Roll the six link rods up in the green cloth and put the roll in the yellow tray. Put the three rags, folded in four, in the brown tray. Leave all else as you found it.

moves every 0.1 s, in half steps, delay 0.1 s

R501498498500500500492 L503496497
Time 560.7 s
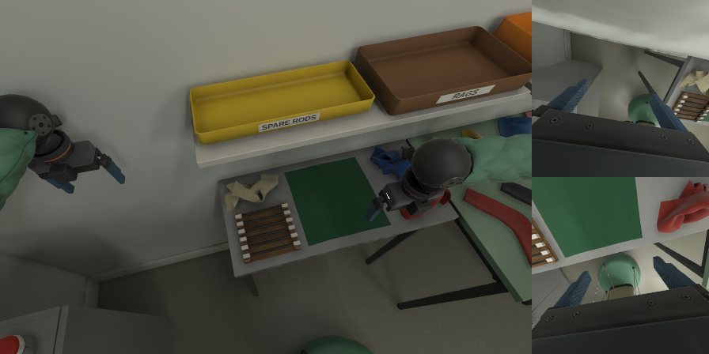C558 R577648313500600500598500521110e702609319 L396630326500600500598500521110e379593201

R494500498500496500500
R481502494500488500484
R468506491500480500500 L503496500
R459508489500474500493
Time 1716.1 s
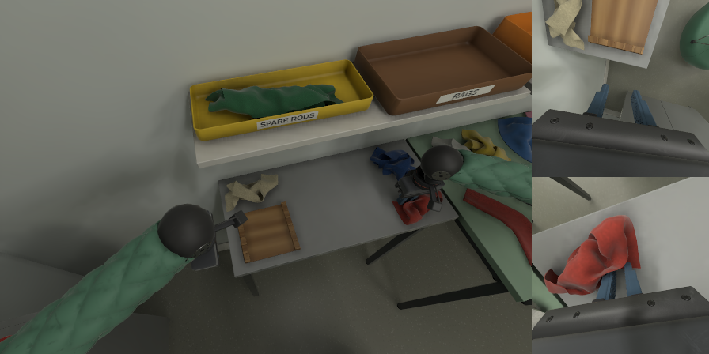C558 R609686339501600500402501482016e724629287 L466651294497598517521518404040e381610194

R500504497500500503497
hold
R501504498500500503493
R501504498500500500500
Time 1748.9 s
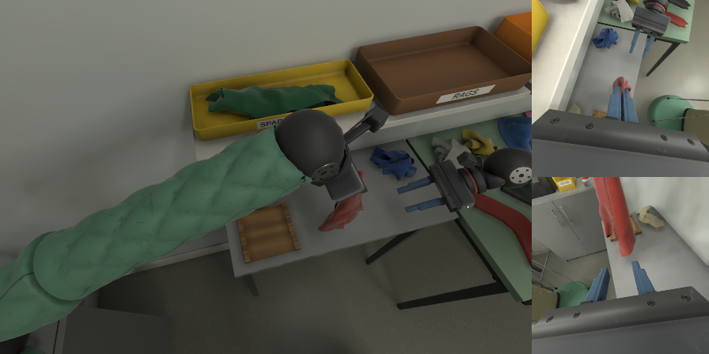C558 R585644320415553491486495599040e741635266 L542604314552580529531514406002e405592243

hold
hold
hold
hold
hold
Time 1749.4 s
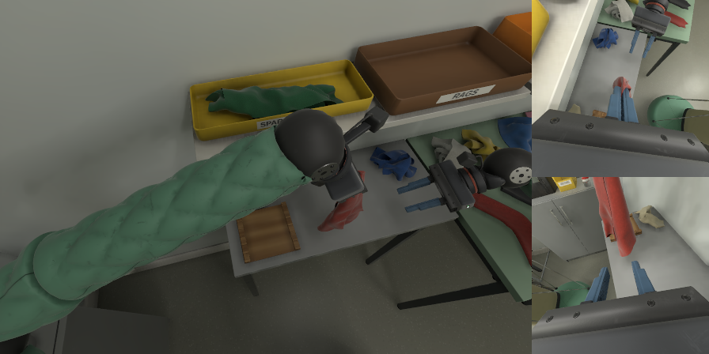C558 R585644320415553491486495599040e741635266 L542604314552580529531514406002e405592243

R485498495498494506497
R470500495494488513494
R457504495490482521500
R454504495490480523497
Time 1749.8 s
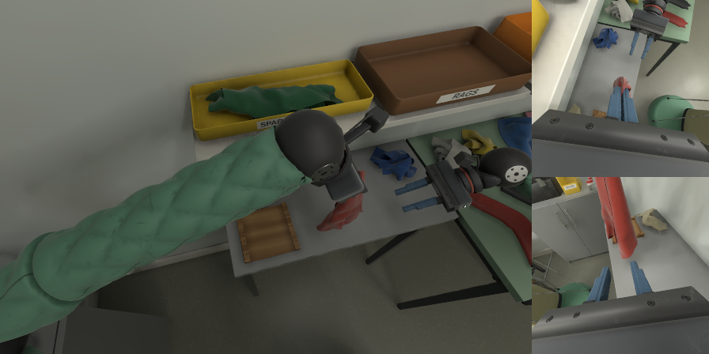C558 R581645319413547485481497598034e737640269 L542604314552580529531515406002e405592243

R453504493490480523500
R451502492490482523497e451560535
R453504491491486519500e454552532
R458504490495490515500e458542527
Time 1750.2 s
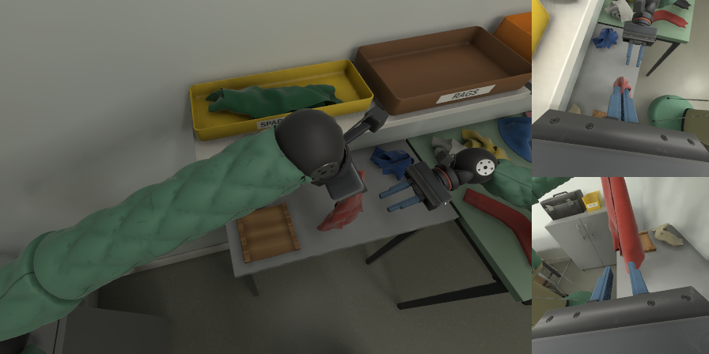C558 R571646319410531470468500595028e729651275 L542604314552580529531514406002e405592243

R464506490
R465506488
R468506488
R469506487500500500497
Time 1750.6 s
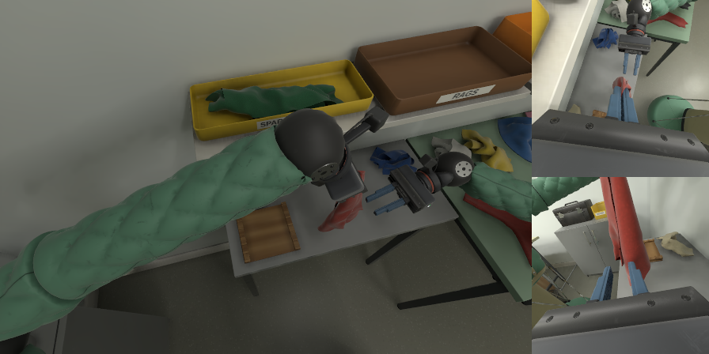C558 R564648317409526467465499594028e724655279 L542604314552580529531514406002e405592243

R472506486
R475504489
R479502490500500500497
R484500491
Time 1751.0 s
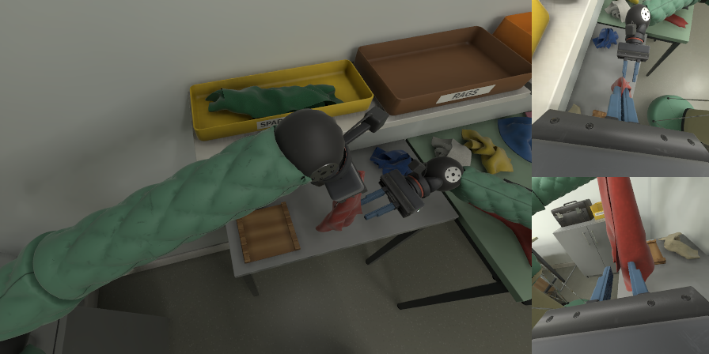C558 R559649315409526467465500594028e721657280 L542604314552580529531514406002e405592243

R492500493
hold
hold
hold
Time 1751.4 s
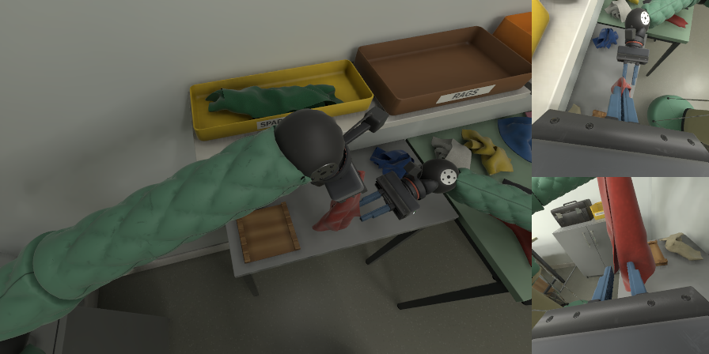C558 R557650314409526466465500594025e720658281 L542604314552580529531514406002e405592243

hold
hold
hold
hold
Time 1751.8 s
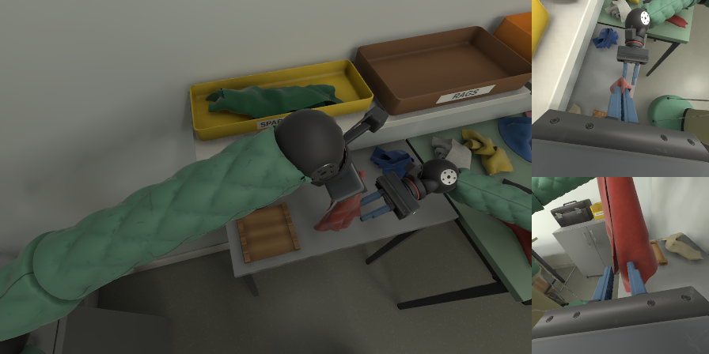C558 R557650314409526466465500594025e720658281 L542604314552580529531514406002e405592243

hold
hold
hold
hold
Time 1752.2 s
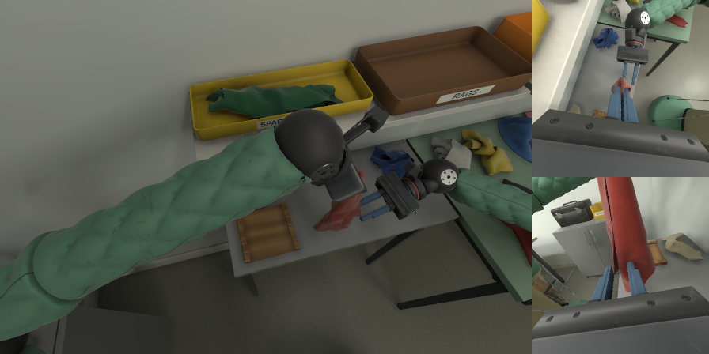C558 R557650314409526466465500594025e720658281 L542604314552580529531514406002e405592243

hold
hold
hold
hold
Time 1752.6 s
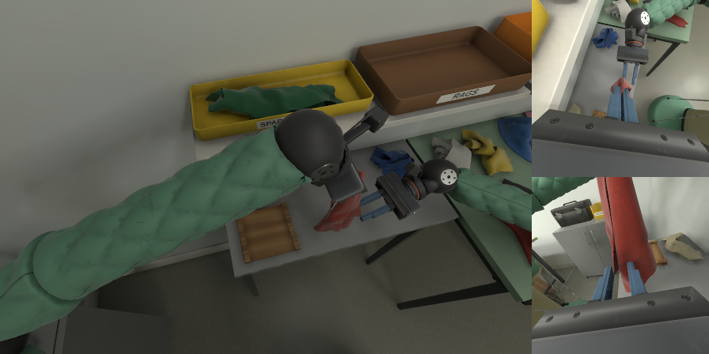C558 R557650314409526466465500594025e720657281 L542604314552580529531514406002e405592243

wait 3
R498496496500500500496
R500496494500500500490
R501496493501500498490
R499498492
R499498492500500500497
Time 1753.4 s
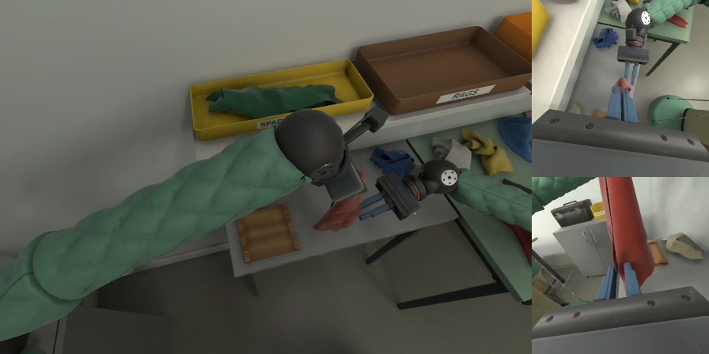C558 R557650313410527466465500594015e720657281 L542604314552580529531514406002e405592243

R501498493500500500494
R500496494
R498496493
hold
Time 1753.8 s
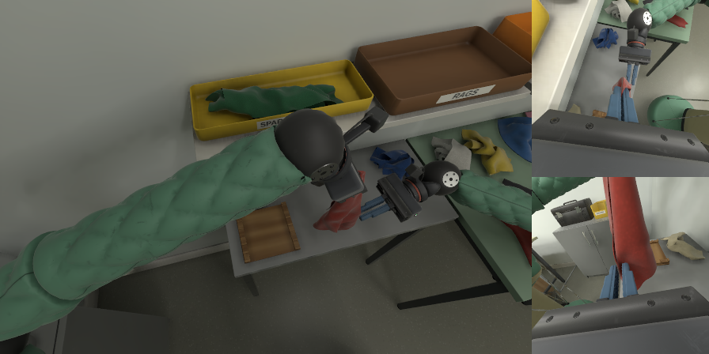C558 R557650312410527466465500594009e721657281 L542604314552580529531514406002e405592243

R498498496
R498498496500500500497e496500505
hold
R500496497500500500505
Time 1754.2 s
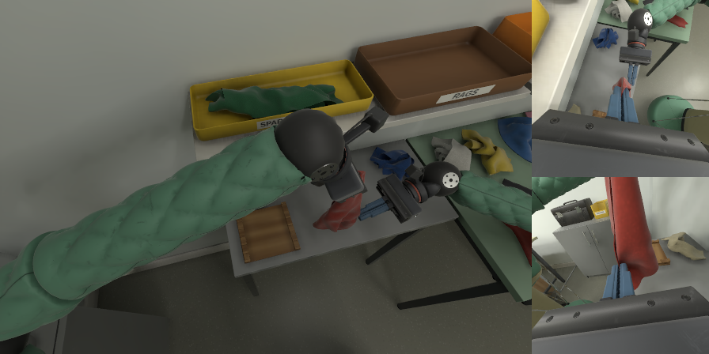C558 R557650312410526466465500594002e721656281 L542604314552580529531514406002e405592243

hold
R498498499500500500495
hold
hold
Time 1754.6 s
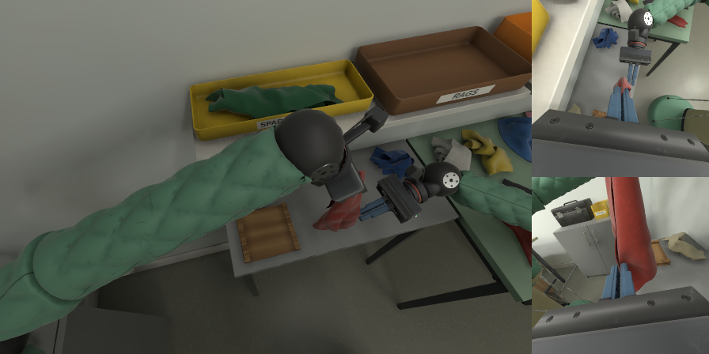C558 R557650312410526466465500594002e721656281 L542604314552580529531514406002e405592243

hold
hold
hold
hold
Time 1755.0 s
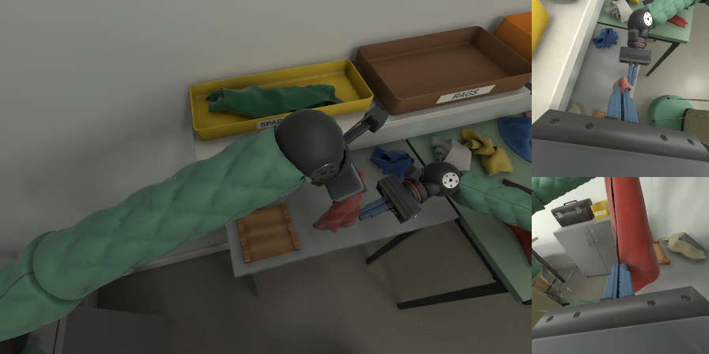C558 R557650312410526466465500594002e721656281 L542604314552580529531514406002e405592243

hold
hold
hold
hold
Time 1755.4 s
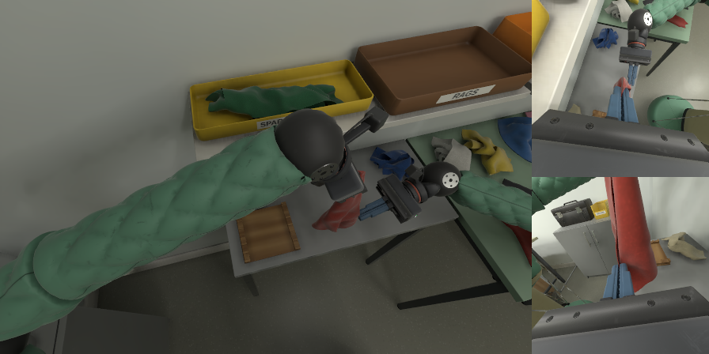C558 R557650312410526466465500594002e721656281 L542604314552580529531514406002e405592243

hold
hold
hold
R510492501504504493500 L498502496500498503500
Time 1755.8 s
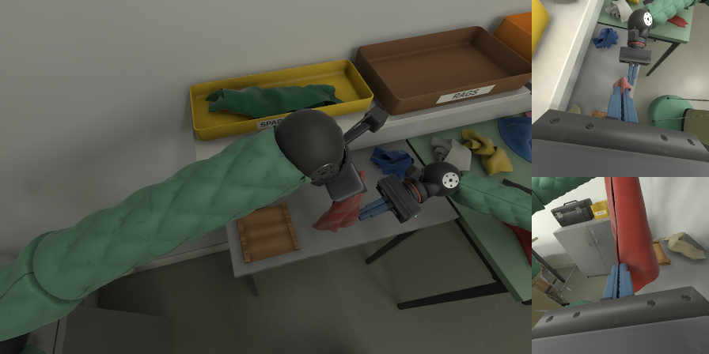C558 R557650312410526466465500594002e721656281 L542604314552580529531514406002e405592243

R523486504507506485500 L497506495502498507500
R535480509510510479500 L495506493502498510500
R539478510512510476500 L495508493501498511500
R543476511514512472500 L495510493501496511500
